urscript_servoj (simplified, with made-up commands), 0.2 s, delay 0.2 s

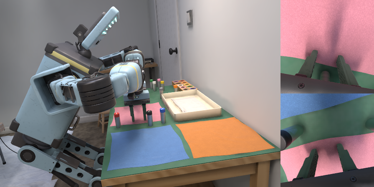R joints 137 62 -96 135 96 -89 -15, 391 -249 818, 0 0 -100, -100 5 0, 42. L joints 137 7 -96 107 -81 82 6, 399 -43 817, 0 0 -100, -100 5 0, 42. Torso joints 262. Base. Camera 359 -1109 1178, 6 96 -27, 99 -9 -11
right: servoj([2.3824, 1.0824, -1.6763, 2.3478, 1.6725, -1.5536, -0.2652])
right: rq_move(158)
left: servoj([2.3908, 0.1250, -1.6729, 1.8688, -1.4057, 1.4374, 0.1036])
left: rq_move(157)
set_torso([0.262])
set_base([0.000, 0.000, 0.0000])

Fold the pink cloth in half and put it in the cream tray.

right: servoj([2.3776, 1.0848, -1.6782, 2.3480, 1.6654, -1.5503, -0.2669])
left: servoj([2.3879, 0.1244, -1.6755, 1.8703, -1.4096, 1.4347, 0.1051])
